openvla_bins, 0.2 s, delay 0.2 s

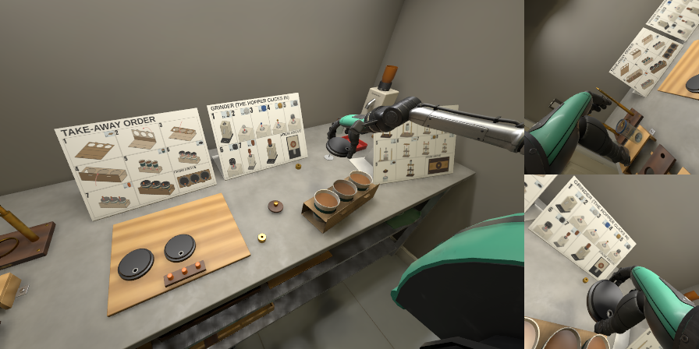R 258 -97 682, -2 60 80, -41 -73 54, 81, tips 16 -2 125, 24 94 125, 6 94 125, -11 43 56, -22 42 51. L -545 188 260, -26 41 87, 4 91 -42, 96, tips 15 10 124, 21 -104 125, 4 -104 125, -12 -105 122, -28 -102 104. Base. Head -26 36. Camera 575, 4 -77 -64

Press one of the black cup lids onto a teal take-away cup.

156 144 138 112 136 138 175 126 128 128 127 128 128 128 128 128 128 128 128 128 128 128 128 128 128 128 128 128 255 128 128 128 128 128 128 128 128 128 128 128 128 128 128 128 128 128 128 128 128
